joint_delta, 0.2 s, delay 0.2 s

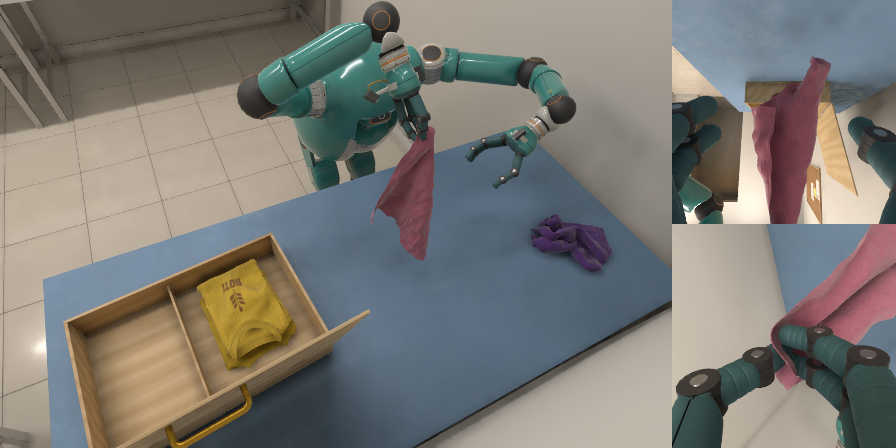R joints 154 78 -71 102 -83 94 70, 510 -176 478, 69 12 -72, -72 21 -66, 0, tips 0 -2 141, 12 5 144, -12 4 144. L joints 106 73 -57 92 -44 69 38, 532 87 269, -4 -80 -61, 100 -7 3, 95, tips 0 57 145, 12 -55 146, -12 -55 147. Torso joints 386. Base. Camera 946 -669 1030, -48 32 -82, 49 87 5

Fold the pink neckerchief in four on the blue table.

R502499501497499502498500t500518488i500483492m500485492 L481496507492518499479504t500502500i500498500m500498500 B500500500
